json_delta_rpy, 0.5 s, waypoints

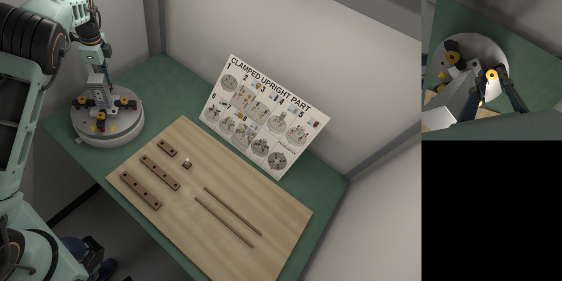R 520 392 138, 0 0 -100, 76 65 0, 29. Base. Camera 203 -291 821, 48 27 -83, 64 -76 12

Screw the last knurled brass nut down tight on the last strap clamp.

{"arm": {"position": {"x": -0.4, "y": 0.8, "z": 0.8}, "rotation": {"roll": 0.3, "pitch": -0.1, "yaw": -61.2}, "grip": 0.13}, "base": {"forward": -0.2, "left": -0.3, "turn_left": 0.0}}
